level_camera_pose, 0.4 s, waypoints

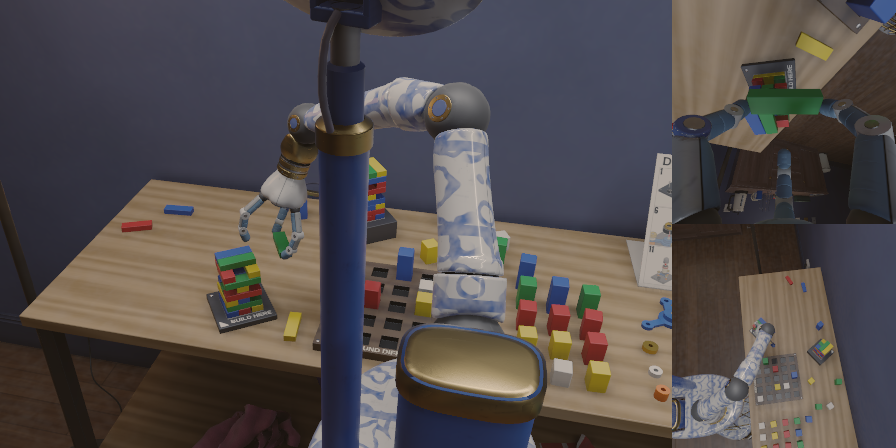R -130 731 1081, -32 94 -10, -22 -18 -96, 82, tips 0 -50 147, 45 26 147, -40 23 147. Base. Camera 915, 0 54 84, 100 0 0
R467683520468594490478482404082t500500500i500500500m500500500 B500500500

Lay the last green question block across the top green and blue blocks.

R447682521468594487488483402080t500503500i499498500
